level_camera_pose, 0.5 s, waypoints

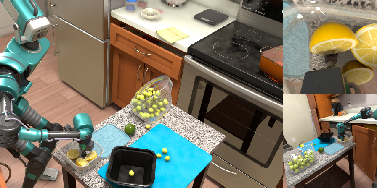R -156 1053 904, 0 100 0, -37 0 -93, 0. Camera 1817, 5 61 79, 100 -8 0
R461763476500600500463500407000

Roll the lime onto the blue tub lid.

R461763476500600500463500407040
